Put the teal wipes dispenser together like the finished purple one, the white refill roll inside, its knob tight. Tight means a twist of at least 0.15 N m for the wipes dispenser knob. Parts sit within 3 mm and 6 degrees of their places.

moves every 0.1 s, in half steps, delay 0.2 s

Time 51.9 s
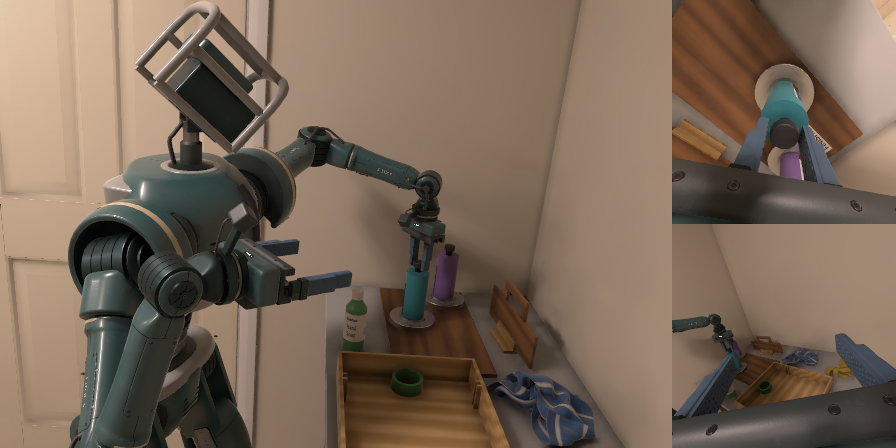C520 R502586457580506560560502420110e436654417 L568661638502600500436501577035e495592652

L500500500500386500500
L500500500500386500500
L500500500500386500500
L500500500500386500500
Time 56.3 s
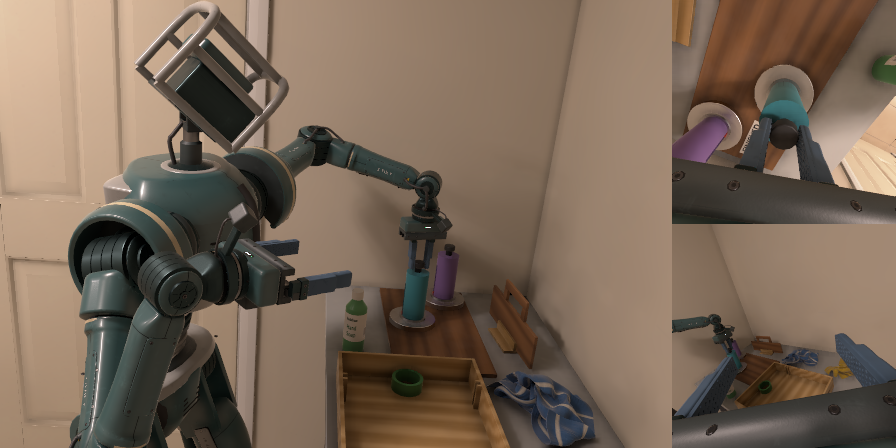C520 R502586457580506560560501420110e436654417 L568661638502600500401502484029e495592652

L500500500501616498500
L500500500501614498500
L500500500500612500500
L500500500500606500500
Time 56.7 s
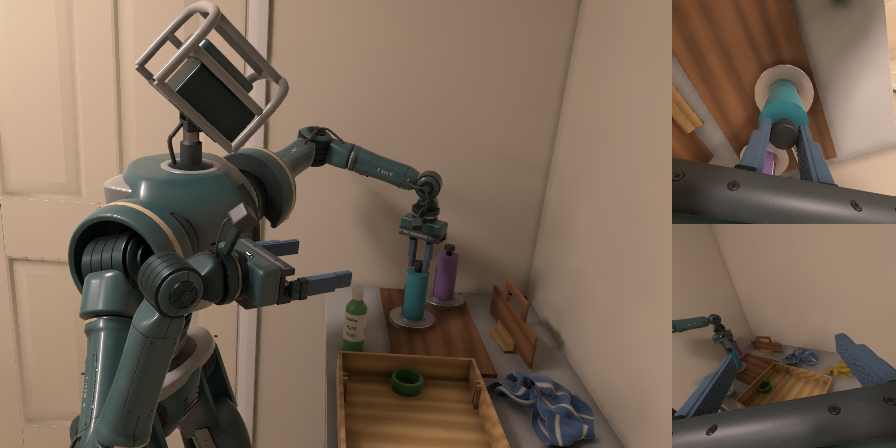C520 R502586457580506560560502420110e436654417 L568661638502600500422502563029e494592652

L500500500500592500500
L500500500500558500500
hold
hold
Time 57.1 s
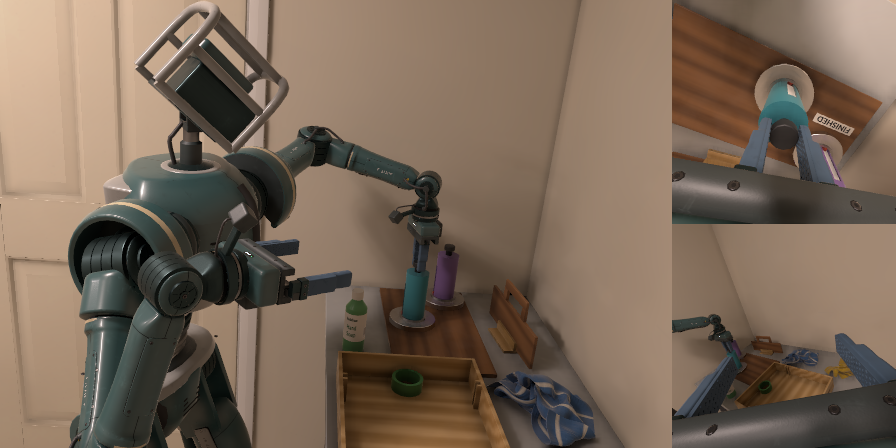C520 R502586457580506560560501420110e436654417 L568661638502600500487501599029e494592653

hold
L500500500500462500506
L500500500500422500500
L500500500500400500500
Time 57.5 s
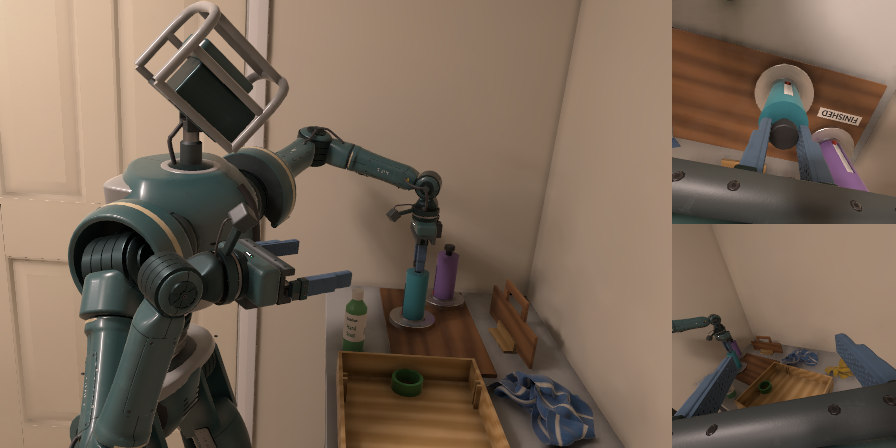C520 R502586457580506560560501420110e436654417 L568661638502600500496501600029e494592653

L500500500500392500500
L500500500500386500500
L500502500500384500500
L500502500500386500500
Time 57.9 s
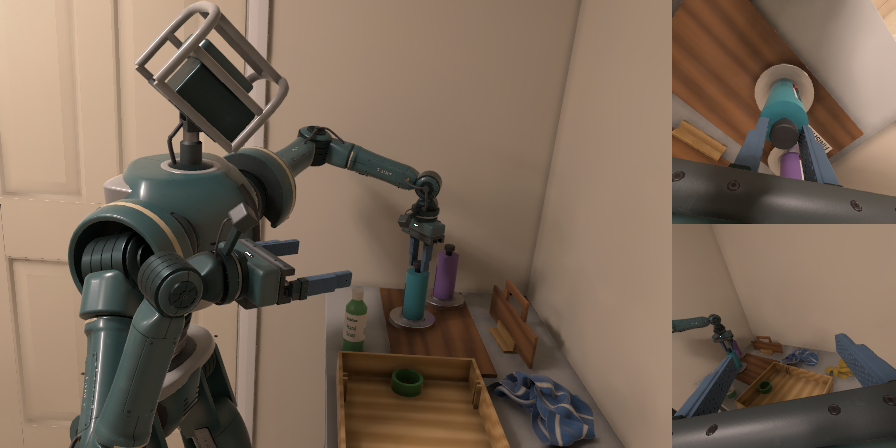C520 R502586457580506560560501420110e436654417 L568661638502600500436501577035e494592652

L500500500500386500500
L500500500500386500500
L500500500498386499500
L500500500498386499500
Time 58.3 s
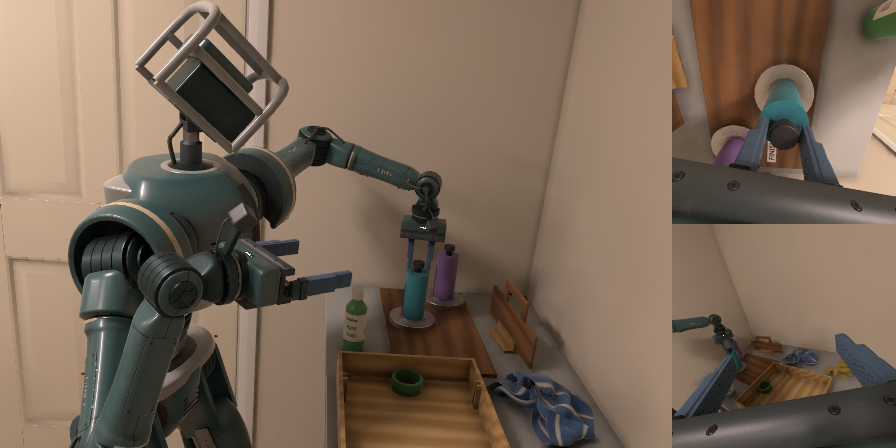C520 R502586457580506560560501420110e436654417 L568661638502600500400502504035e495592652

L500500500500386500500
L500500500500386500500
L500500500500386500500
L500500500500384500500
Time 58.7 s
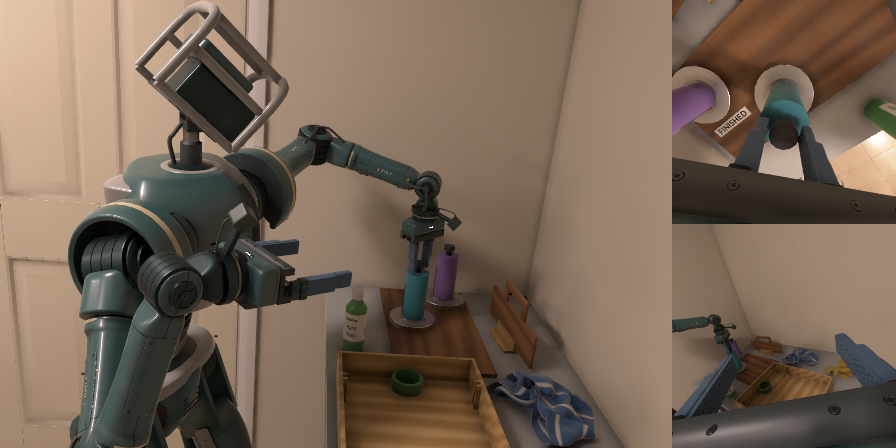C520 R502586457580506560560501420110e436654417 L568661638502600500430501429035e495591652

L500500500500384500500
L500500500500386500500e499508502
L500498500500386500500
L500500500498386499500
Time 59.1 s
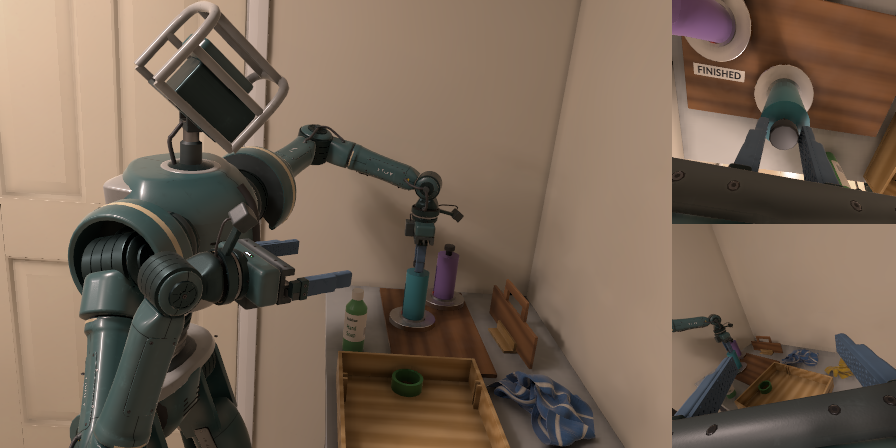C520 R502586457580506560560501420110e436654417 L568661638502600500506500400035e495591652

L499502502500386500500
L500500500500386500500
L501500498500386500500
L500500500500386500500
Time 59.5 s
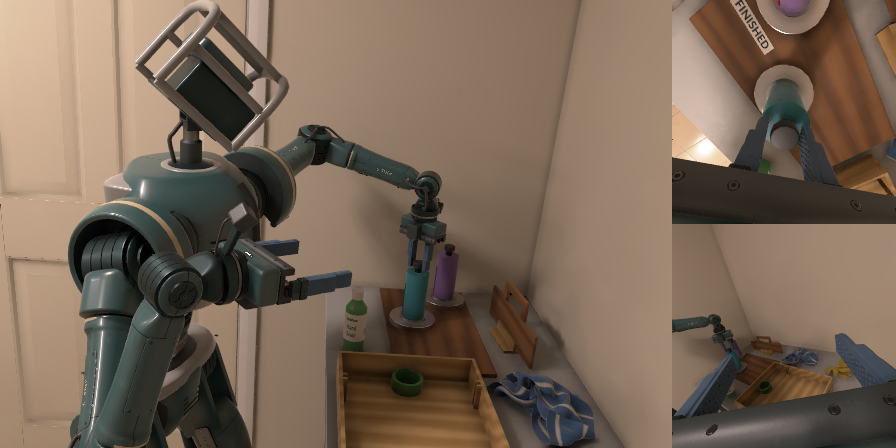C520 R502586457580506560560501420110e436654418 L567661638502600500578498437035e495591652

L500500500499386502500
L500500500500384500500
L500500500500386500500
L500500500500394500500
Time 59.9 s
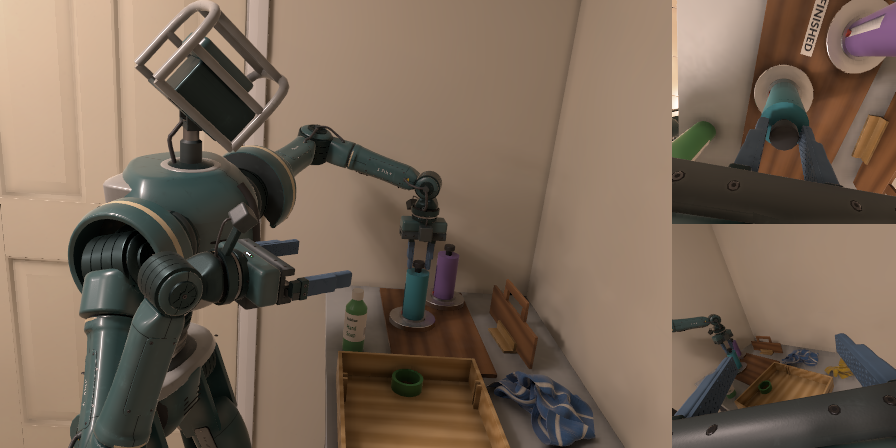C520 R502586457580506560560501420110e436654417 L568661638502600500599498515035e495591652

L500500500498414499492
L500500500500482500500
L500500500500554500500
L500500500500596500500
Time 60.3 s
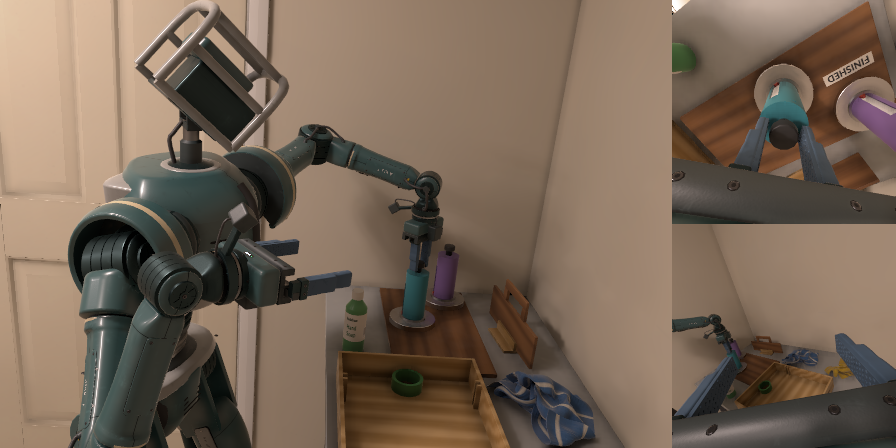C520 R502586457580506560560501420110e436654417 L568661638502600500562499579032e495590652

L500500500500610500500
L500500500500614500500
L500500500500614500500
L500500500500614500500
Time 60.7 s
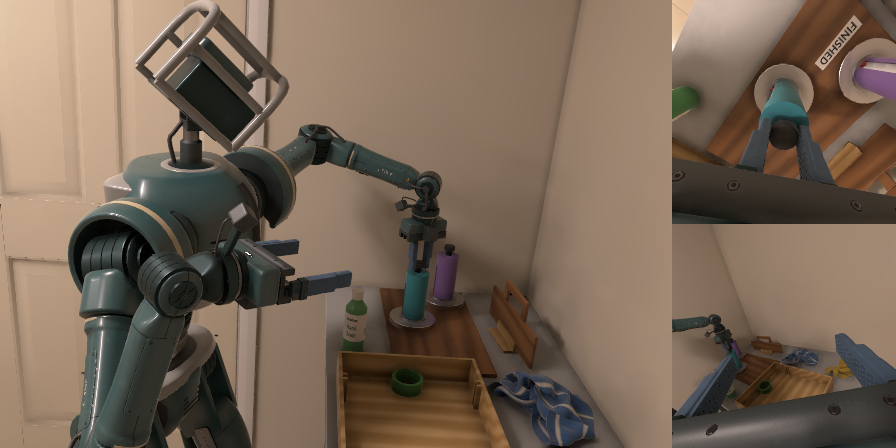C520 R502586457580506560560501420110e436654417 L568661638502600500594499534029e495591652

L500500500500614500500
L500500500500614500500
L500500500501614498500
L500500500501616498500
